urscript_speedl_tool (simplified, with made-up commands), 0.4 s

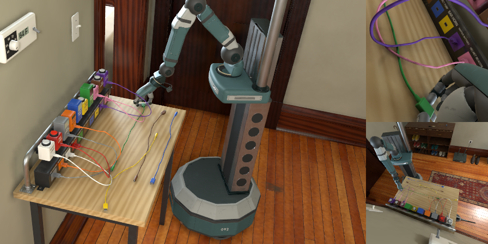R -75 1220 1962, -4 99 10, -93 0 -38, 6, tips 18 31 106, 18 61 107, 6 44 69. Base. Camera 1216, 6 55 83, 99 -11 0

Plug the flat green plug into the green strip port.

speedl(in_tool([-0.041, -0.005, 0.001, -0.29, -0.82, -0.87]), a=5)
rq_move(244)
set_thumb([0.000, 0.003, 0.001])
set_index([0.000, 0.000, 0.000])
set_middle([0.000, 0.000, 0.003])
set_base([0.000, 0.000, 0.000])
